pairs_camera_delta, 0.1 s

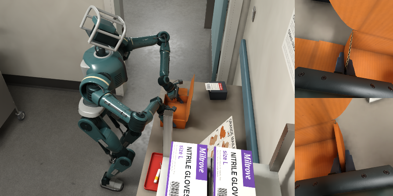R 169 166 1858, 56 66 50, -16 67 -72, 9. L 235 22 2029, 62 65 44, -19 67 -72, 2. Base. Camera 1410, -3 -74 -67

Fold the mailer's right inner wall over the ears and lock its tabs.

R: position x=-1 y=+15 z=+13 rotation rx=-0.8 ry=-0.8 rz=+0.9 grip=-2 | L: position x=+1 y=+0 z=-1 rotation rx=-0.9 ry=+0.3 rz=-0.4 grip=-2 | base forward=+0 left=+0 turn_left=+0.0
